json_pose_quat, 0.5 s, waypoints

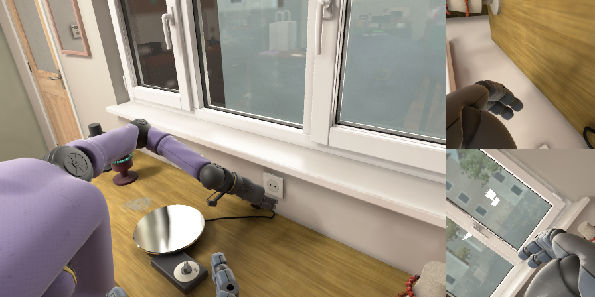R 464 -47 455, -43 90 9, 90 43 -4, 83, tips 17 -11 104, 26 92 107, 7 92 107. L 520 536 144, 25 78 -58, -90 41 17, 83, tips 17 11 104, 26 -92 107, 7 -92 107. Camera 566 -234 697, -17 88 -43, 98 15 -8
{"right": {"position": [0.464, -0.047, 0.455], "rotation": [0.632, -0.370, -0.564, -0.382], "gripper": 0.083, "thumb": [0.017, -0.011, 0.104], "index": [0.026, 0.092, 0.107], "middle": [0.007, 0.092, 0.107]}, "left": {"position": [0.520, 0.536, 0.144], "rotation": [0.342, -0.446, 0.768, 0.306], "gripper": 0.083, "thumb": [0.017, 0.011, 0.104], "index": [0.026, -0.092, 0.107], "middle": [0.007, -0.092, 0.107]}}

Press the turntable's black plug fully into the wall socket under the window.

{"right": {"position": [0.464, -0.048, 0.455]}, "left": {"position": [0.483, 0.543, 0.105], "rotation": [0.257, -0.477, 0.767, 0.342]}}
